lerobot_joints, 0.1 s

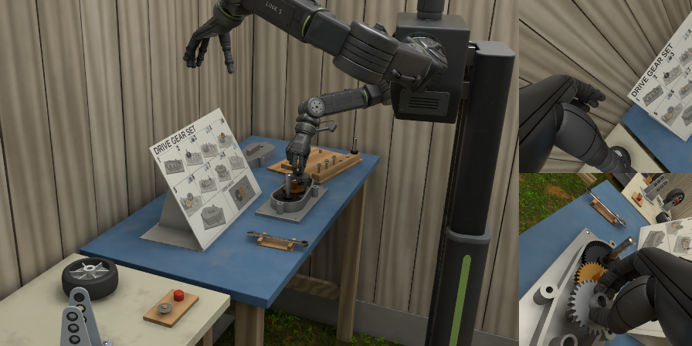R joints 10 50 -38 111 70 -56 -45, 374 -166 87, 0 1 -100, 24 97 1, 15, tips 12 25 104, 20 52 105, 5 53 105, -8 36 47, -18 35 42. L joints 127 71 -105 101 103 -71 6, 512 319 503, 0 0 -100, -90 43 0, 81, tips 13 10 103, 18 -89 104, 3 -90 105, -11 -90 102, -24 -88 86. Torso joints 873. Base. Camera 133 1606 782, 19 -91 -37, -98 -21 2
{"right_j1.pos": 9.5, "right_j2.pos": 50.3, "right_j3.pos": -38.0, "right_j4.pos": 110.9, "right_j5.pos": 70.2, "right_j6.pos": -55.8, "right_j7.pos": -45.2, "right_grip.pos": 18, "right_thumb_x.pos": 12.4, "right_thumb_y.pos": 25.3, "right_thumb_z.pos": 103.9, "right_index_x.pos": 20.1, "right_index_y.pos": 51.9, "right_index_z.pos": 105.0, "right_middle_x.pos": 5.3, "right_middle_y.pos": 53.0, "right_middle_z.pos": 105.2, "right_ring_x.pos": -8.4, "right_ring_y.pos": 36.0, "right_ring_z.pos": 47.0, "right_little_x.pos": -18.3, "right_little_y.pos": 35.1, "right_little_z.pos": 42.4, "left_j1.pos": 127.0, "left_j2.pos": 70.6, "left_j3.pos": -104.6, "left_j4.pos": 100.7, "left_j5.pos": 102.5, "left_j6.pos": -70.7, "left_j7.pos": 5.6, "left_grip.pos": 100, "left_thumb_x.pos": 12.7, "left_thumb_y.pos": 10.3, "left_thumb_z.pos": 103.3, "left_index_x.pos": 17.7, "left_index_y.pos": -89.1, "left_index_z.pos": 104.2, "left_middle_x.pos": 3.3, "left_middle_y.pos": -89.6, "left_middle_z.pos": 105.2, "left_ring_x.pos": -10.5, "left_ring_y.pos": -90.1, "left_ring_z.pos": 102.1, "left_little_x.pos": -23.7, "left_little_y.pos": -87.9, "left_little_z.pos": 85.7, "t1.pos": 873.1, "forward.pos": 0.0, "left.pos": 0.0, "turn_left.pos": 0.0}

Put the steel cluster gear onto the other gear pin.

{"right_j1.pos": 12.5, "right_j2.pos": 49.4, "right_j3.pos": -39.8, "right_j4.pos": 107.8, "right_j5.pos": 75.0, "right_j6.pos": -59.2, "right_j7.pos": -54.1, "right_grip.pos": 1, "right_thumb_x.pos": 13.3, "right_thumb_y.pos": 43.3, "right_thumb_z.pos": 97.2, "right_index_x.pos": 18.2, "right_index_y.pos": 44.0, "right_index_z.pos": 102.5, "right_middle_x.pos": 4.9, "right_middle_y.pos": 42.8, "right_middle_z.pos": 100.7, "right_ring_x.pos": -8.6, "right_ring_y.pos": 35.4, "right_ring_z.pos": 47.0, "right_little_x.pos": -18.0, "right_little_y.pos": 35.1, "right_little_z.pos": 42.2, "left_j1.pos": 127.0, "left_j2.pos": 70.6, "left_j3.pos": -104.6, "left_j4.pos": 100.7, "left_j5.pos": 102.5, "left_j6.pos": -70.7, "left_j7.pos": 5.6, "left_grip.pos": 100, "left_thumb_x.pos": 12.7, "left_thumb_y.pos": 10.3, "left_thumb_z.pos": 103.3, "left_index_x.pos": 17.7, "left_index_y.pos": -89.1, "left_index_z.pos": 104.2, "left_middle_x.pos": 3.3, "left_middle_y.pos": -89.6, "left_middle_z.pos": 105.2, "left_ring_x.pos": -10.5, "left_ring_y.pos": -90.1, "left_ring_z.pos": 102.1, "left_little_x.pos": -23.7, "left_little_y.pos": -87.9, "left_little_z.pos": 85.7, "t1.pos": 873.2, "forward.pos": -0.1, "left.pos": 0.0, "turn_left.pos": 0.0}
